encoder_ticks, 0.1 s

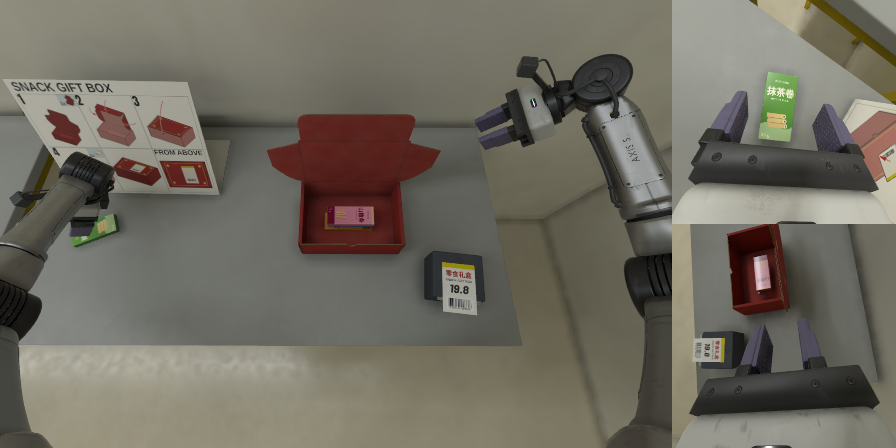R joints 54 45 -42 74 -74 87 -71, 597 -300 280, 0 74 -67, 100 0 0, 34. L joints 48 51 -62 54 -146 91 120, 495 650 83, -29 63 -72, 91 41 0, 81. Torso joints 429. Head 0 69. Camera 216 0 752, 36 0 -93, 0 -100 0
2666,2564,1575,2892,1209,3042,1240,34,2596,2628,1338,2661,384,3086,3416,81,429,2049,2830

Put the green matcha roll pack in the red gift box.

2667,2563,1575,2891,1209,3042,1240,34,2580,2610,1334,2602,379,3029,3407,81,429,2047,2830
